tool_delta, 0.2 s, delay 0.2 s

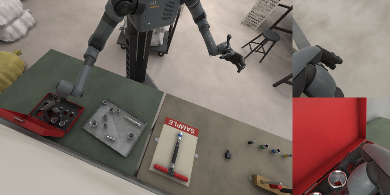R -460 819 266, 12 81 -57, -99 10 -7, 22, tips 17 20 124, 26 72 125, 6 45 63, -14 43 57. L 551 512 547, -69 -17 -70, -72 20 66, 96, tips 17 13 122, 29 -106 124, 6 -107 125, -18 -107 121. Base. Camera 854, 10 87 48, 99 -11 0

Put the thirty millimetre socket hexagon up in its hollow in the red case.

R503499496500500500506t500497500i500505500m500499509r500498508 L500500500 B500500500
